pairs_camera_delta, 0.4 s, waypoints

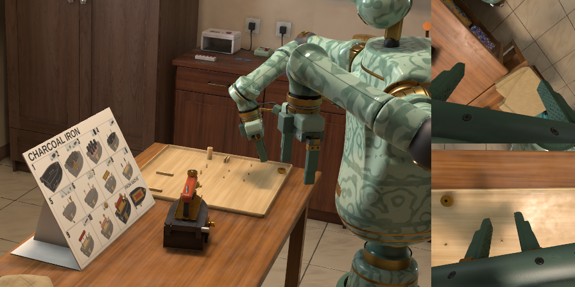R 145 37 2179, 29 92 26, -8 29 -95, 34. L 165 47 1449, -6 94 34, 29 34 -89, 110. Base. Camera 1635, 6 -94 -33

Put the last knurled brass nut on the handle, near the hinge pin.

R: position x=+70 y=+12 z=+122 rotation rx=-0.2 ry=-0.8 rz=-8.5 | L: position x=+0 y=+0 z=+0 rotation rx=-0.1 ry=+0.0 rz=+0.0 | base forward=+0 left=+0 turn_left=+0.0
